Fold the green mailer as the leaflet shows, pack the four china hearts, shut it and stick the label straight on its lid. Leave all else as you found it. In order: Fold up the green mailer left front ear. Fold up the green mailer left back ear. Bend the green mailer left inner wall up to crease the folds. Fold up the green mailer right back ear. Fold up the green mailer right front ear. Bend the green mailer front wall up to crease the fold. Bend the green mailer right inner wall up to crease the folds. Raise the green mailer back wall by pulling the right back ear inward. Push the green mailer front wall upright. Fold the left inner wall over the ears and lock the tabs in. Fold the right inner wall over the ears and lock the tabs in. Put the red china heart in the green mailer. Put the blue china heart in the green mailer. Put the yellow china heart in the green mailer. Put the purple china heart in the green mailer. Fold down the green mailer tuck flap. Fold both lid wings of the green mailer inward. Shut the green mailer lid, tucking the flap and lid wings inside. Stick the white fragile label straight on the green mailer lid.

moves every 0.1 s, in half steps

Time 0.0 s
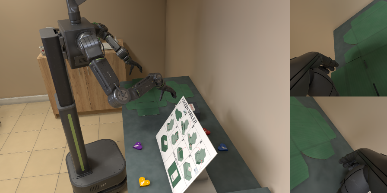C532 R530700565500600500591500542081t513490603i518589604m503590605r489590602l476588586e459654497 L476694651500600500409500458081t513510603i518411604m503410605r489410602l476412586e409621695

R498498499 L498498499
R498478484 L482494516495502496500
R501446463 L456486544488508492500
R502416442 L431482570485510489500
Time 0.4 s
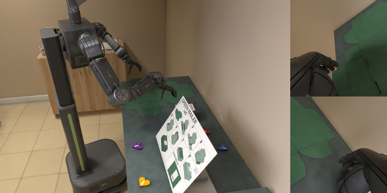C532 R530695561500600500591500542081t513490603i518589604m503590605r489590602l476588586e459653495 L473693654502600496409500460081t513510603i518411604m503410605r489410602l476412586e404620697

R502400428 L417484581485510489500
R500398421 L413492586493504492500
R504400418 L416502585500500496500e388462520
R506404415 L415508582506496501500e403464511
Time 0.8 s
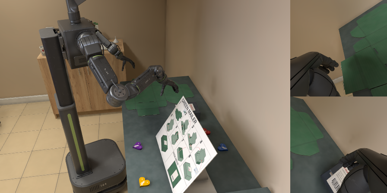C532 R530679549500600500591500542081t513490603i518589604m503590605r489590602l476588586e460643483 L459691668506599492408503462081t513510603i518411604m503410605r489410602l476412586e383614703

R506406413 L415510580509494504500e415468503
R505406412 L413510577511494509500e419468501
R503406411 L410508573510492511500e423468496
R503406411 L425506558508494510500
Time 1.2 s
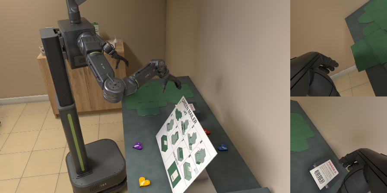C532 R531664534500600500591500542081t513490603i518589604m503590605r489590602l476588586e458628472 L445693681502600498409501459081t513510603i518411604m503410605r489410602l476412586e369608703

R505406412e473446462 L453504536
R505406412e472474474 L480502515503498503500
R505408412e472480479
R504426427e480478482
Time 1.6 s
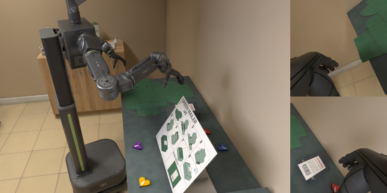C532 R533648520500600500591500542081t513490603i518589604m503590605r489590602l476588586e453621466 L441694684500600500409500458081t513510603i518411604m503410605r489410602l476412586e364607703

R501454454e490480489
Re496488494
hold
hold
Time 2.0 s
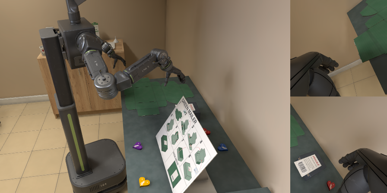C532 R533644516500600500591500542081t513490603i518589604m503590605r489590602l476588586e452618465 L441694684500600500409500458081t513510603i518411604m503410605r489410602l476412586e364607703

hold
hold
hold
R496498498 L496498498
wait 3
B499501499
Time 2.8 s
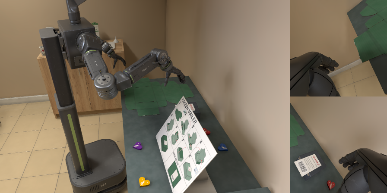C532 R533644516500600500591500542081t513490603i518589604m503590605r489590602l476588586e452618465 L441693684500600500409500458081t513510603i518411604m503410605r489410602l476412586e364607703

B495508490
B488520474
B480534456
B474545443
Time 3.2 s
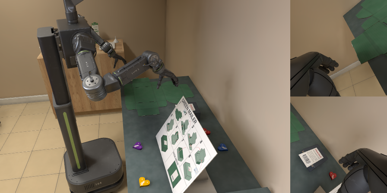C532 R519645509499600500594501534081t513490603i518589604m503590605r489590602l476588586e438619465 L442693684500600500406500466081t513510603i518411604m503410605r489410602l476412586e365606709

B470552435
B470553433
L502500501 B472549437
B477541447
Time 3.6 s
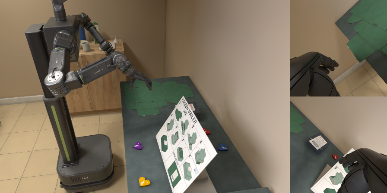C532 R484644502500600500599500517081t513490603i518589604m503590605r489590602l476588586e398618472 L441693688500600500401500483081t513510603i518411604m503410605r489410602l476412586e371607725

B482530461
B490517479
hold
hold
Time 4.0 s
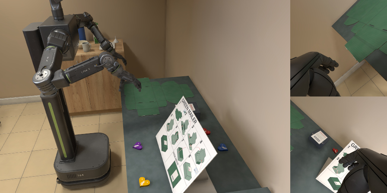C532 R475644501500600500599500511081t513490603i518589604m503590605r489590602l476588586e382619478 L441693689500600500401500489081t513510603i518411604m503410605r489410602l476412586e375607731

R502504495
hold
hold
hold
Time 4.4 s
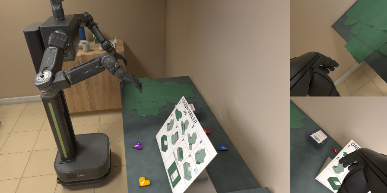C532 R475644500500600500599500511081t513490603i518589604m503590605r489590602l476588586e383619477 L442693689500600500401500489081t513510603i518411604m503410605r489410602l476412586e375606731

hold
hold
hold
hold
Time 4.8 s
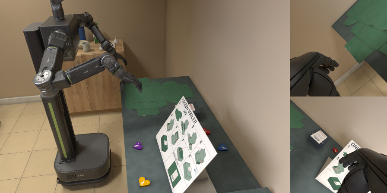C532 R476645500500600500599500511081t513490603i518589604m503590605r489590602l476588586e383619477 L442693689500600500401500489081t513510603i518411604m503410605r489410602l476412586e375607731

hold
hold
hold
R498502499 L498502499
R498510499e500510500 L498510499e500510500
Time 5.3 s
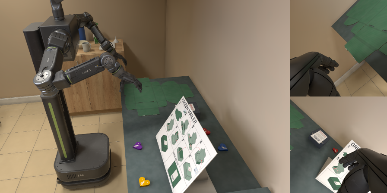C532 R475644500500600500599500511081t513490603i518589604m503590605r489590602l476588586e383619477 L442693689500600500401500489081t513510603i518411604m503410605r489410602l476412586e375607731

R498520499e500522500 L498522499e500522500
R497534501e500536500 L497534501e500536500
R497546501e500546500 L499546502e502546501
R497558501e500554500 L499558502e504556500
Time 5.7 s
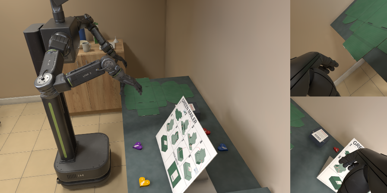C532 R475649500500600500599500511081t513490603i518589604m503590605r489590602l476588586e382624477 L441698689500600500401500489081t513510603i518411604m503410605r489410602l476412586e375611731

R497566501e500558500 L500566500e505562498
R497562501e500558500 L498564499e503562499
R498560499e500558500 L498562499e503560499
R498556499e500558500 L498558499e500558500
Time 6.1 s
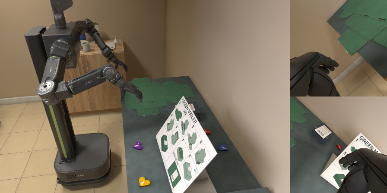C532 R475660500500600500599500511081t513490603i518589604m503590605r489590602l476588586e382633477 L442709689500600500401500489081t513510603i518411604m503410605r489410602l476412586e375621731

R498554499e502556501 L498554499e500556500
R497554501e500554500 L497554501e500554500
R497550501e500552500 L497550501e500552500
R497550501e501550498 L497550501e500552500
